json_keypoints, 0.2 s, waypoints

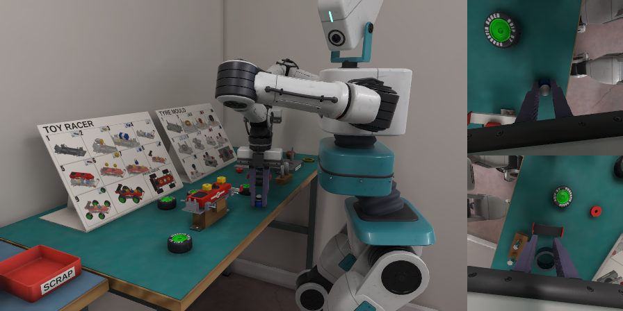R 326 -160 116, 0 0 -100, 100 -5 0, 34. L 314 58 17, 0 0 -100, -100 6 0, 24. Base. Camera 230 1056 392, 16 -96 -22, -99 -16 1
{"right": {"points": [325.7, -160.2, 235.9, 299.5, -159.0, 115.8, 353.1, -161.9, 116.0]}, "left": {"points": [314.6, 58.6, 137.4, 292.6, 59.8, 17.5, 336.3, 57.0, 17.4]}, "base": [0.0, 0.0, 0.000]}

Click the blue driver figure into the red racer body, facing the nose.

{"right": {"points": [325.6, -160.2, 236.0, 299.4, -159.0, 115.9, 353.0, -161.9, 116.1]}, "left": {"points": [309.4, 62.5, 167.0, 299.2, 61.7, 47.0, 320.0, 62.6, 47.0]}}
